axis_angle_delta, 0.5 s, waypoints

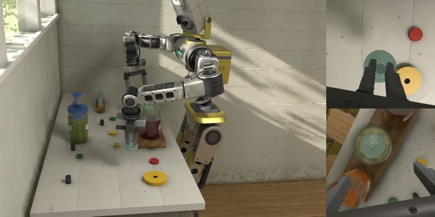R 310 -38 215, -17 20 -97, 75 67 0, 110. L 384 400 138, -4 -25 -97, -98 19 -1, 17. Base. Camera 518 1670 750, -19 -92 -34, -98 18 5

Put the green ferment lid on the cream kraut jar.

right position: 12.0 -9.5 -3.0; rotation: -0.02 -0.01 -1.00 32.6
left position: -7.4 -15.4 8.7; rotation: -0.01 0.01 -1.00 20.6; gripper: 0.0
base: 0.0 0.0 0.0
